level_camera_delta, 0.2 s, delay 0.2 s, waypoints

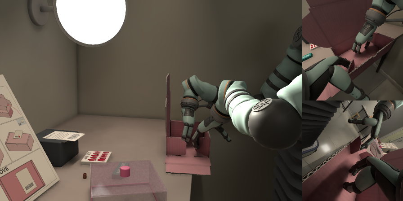R 130 322 1024, -17 98 8, -15 5 -99, 29, tips 12 18 104, 18 60 106, 4 61 105. L 203 291 913, 36 85 38, 92 -28 -26, 81, tips 13 11 103, 18 -90 104, 3 -90 105. Base. Camera 1120, 0 17 98, 100 -3 0

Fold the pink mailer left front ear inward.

R500509501502500500508t499500501i502516501m500500500 L514502513500500500500t500500500i501500500m501499500 B500500500
